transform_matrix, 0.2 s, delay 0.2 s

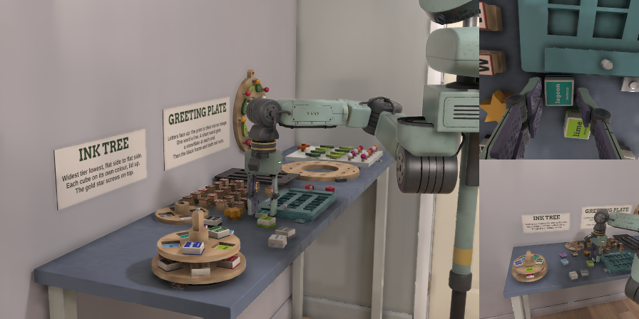R 597 -158 33, 0 0 -100, -97 23 0, 42. Camera 445 1316 450, 14 -97 -19, -99 -14 0
matrix: -0.227 -0.974 0.002 0.597 -0.974 0.227 -0.003 -0.158 0.002 -0.003 -1.000 0.033; gripper: 0.042

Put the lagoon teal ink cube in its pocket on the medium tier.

matrix: -0.218 -0.976 0.004 0.597 -0.976 0.218 -0.003 -0.158 0.002 -0.004 -1.000 0.031; gripper: 0.018
